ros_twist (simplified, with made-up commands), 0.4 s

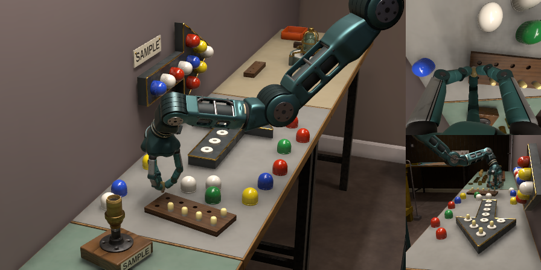R 558 243 59, 0 0 -100, -78 62 0, 9, tips 0 -12 151, 13 7 152, -10 6 152. Base. Camera -32 1691 887, 29 -87 -41, -95 -31 0

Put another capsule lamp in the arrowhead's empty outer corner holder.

twist: {linear: {x: 0.009, y: -0.230, z: 0.024}, angular: {x: -0.01, y: 0.00, z: -0.04}}
gripper: {position: 0.013}
thumb: {thumb_x: 0.000, thumb_y: 0.000, thumb_z: 0.000}
index: {index_x: 0.000, index_y: 0.001, index_z: 0.002}
middle: {middle_x: -0.002, middle_y: 0.002, middle_z: 0.003}
cmd_vel: {linear: {x: 0.000, y: 0.000}, angular: {z: 0.000}}
